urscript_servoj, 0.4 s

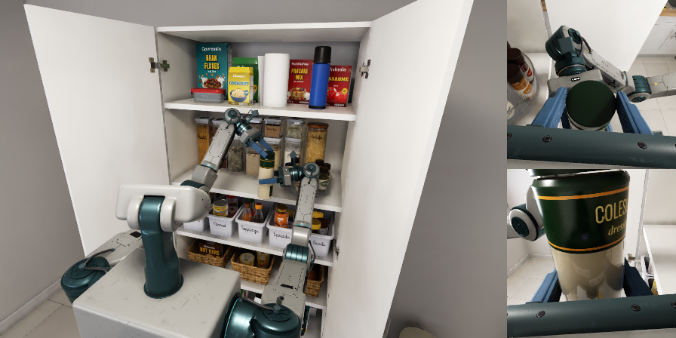R joints 72 0 62 -87 107 -47, 698 -45 1475, -24 96 -17, 97 25 0, 63. L joints 99 -11 38 -117 113 -47, 703 -64 1592, -11 -80 -60, -99 13 1, 62. Torso joints 885. Camera -310 -303 1903, 90 26 -35, 29 -96 2
servoj([1.2621, 0.0054, 1.0779, -1.5200, 1.8700, -0.8240]) # right
rq_move(110) # right
servoj([1.7347, -0.1959, 0.6616, -2.0460, 1.9668, -0.8143]) # left
rq_move(112) # left
set_torso([0.885])

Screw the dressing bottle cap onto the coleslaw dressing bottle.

servoj([1.3221, -0.0054, 0.9429, -1.4633, 1.9684, -0.9021]) # right
rq_move(133) # right
servoj([1.8011, -0.1916, 0.5004, -2.0165, 1.9824, -0.9415]) # left
rq_move(84) # left
